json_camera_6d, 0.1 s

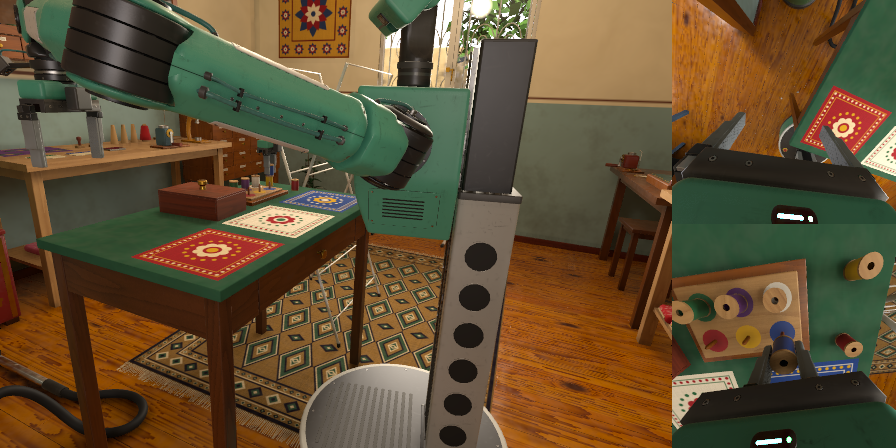R -260 -210 1567, -4 96 29, 37 -26 89, 32. L -461 -119 691, -4 95 30, 21 -28 94, 110. Base. Camera 1148, 4 -95 -29
{"right": {"position": [-0.260, -0.210, 1.567], "rotation": [-0.929, -0.143, 0.343, 0.369, -0.260, 0.892], "gripper": 0.032}, "left": {"position": [-0.461, -0.119, 0.691], "rotation": [-0.977, -0.097, 0.190, 0.210, -0.281, 0.936], "gripper": 0.110}, "base": [0.000, 0.000, 0.000]}

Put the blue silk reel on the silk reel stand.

{"right": {"position": [-0.260, -0.202, 1.570], "rotation": [-0.925, -0.144, 0.351, 0.377, -0.260, 0.889], "gripper": 0.026}, "left": {"position": [-0.461, -0.119, 0.691], "rotation": [-0.977, -0.097, 0.190, 0.210, -0.282, 0.936], "gripper": 0.110}, "base": [0.000, 0.000, 0.000]}
